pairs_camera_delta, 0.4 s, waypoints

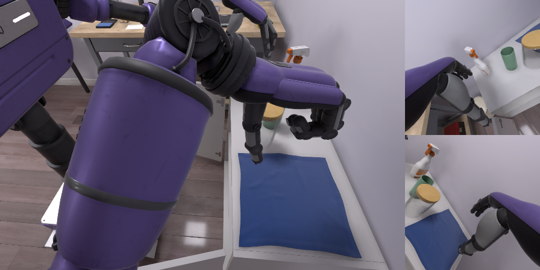R 202 13 451, 33 74 59, 92 -40 -2, 135, tips 27 0 218, 41 161 219, 11 161 219, -17 71 115, -37 68 103. L 189 -368 866, 3 66 75, -100 -4 8, 168, tips 26 19 216, 37 -182 218, 7 -183 219, -22 -184 213, -49 -181 180. Camera 1427, -4 -66 -75

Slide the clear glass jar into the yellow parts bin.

R: position x=-18 y=-15 z=+33 rotation rx=-6.7 ry=-2.0 rz=-14.8 grip=-5 thumb thumb_x=+0 thumb_y=+6 thumb_z=+0 index index_x=+0 index_y=-2 index_z=+1 middle middle_x=+1 middle_y=-2 middle_z=+0 ring ring_x=+0 ring_y=+0 ring_z=-2 little little_x=+1 little_y=+0 little_z=-2 | L: position x=+0 y=+0 z=+0 rotation rx=+0.0 ry=+0.1 rz=-0.1
